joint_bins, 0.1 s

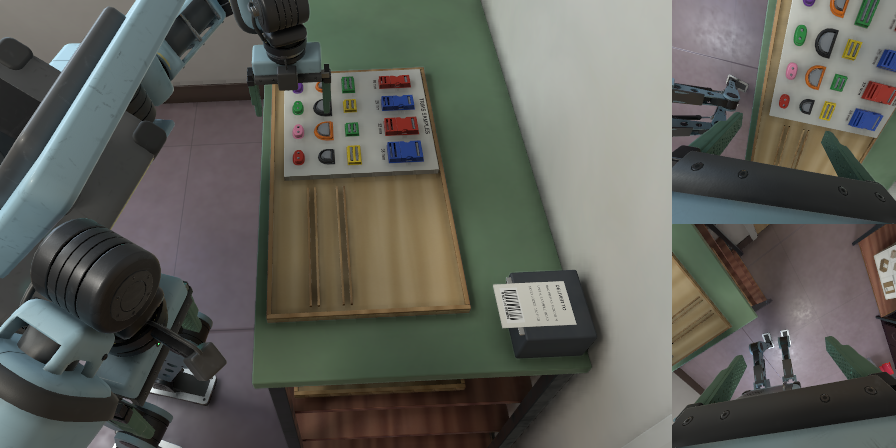R joints 161 40 -83 106 -52 109 -105, 396 -173 311, 0 0 -100, 0 -100 0, 110. L joints 135 84 -71 131 -69 112 159, 340 381 168, 0 0 -100, 95 32 0, 110. Torso joints 296. Base. Camera 641 -337 907, -17 55 -82, 96 27 -2

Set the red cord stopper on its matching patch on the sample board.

done
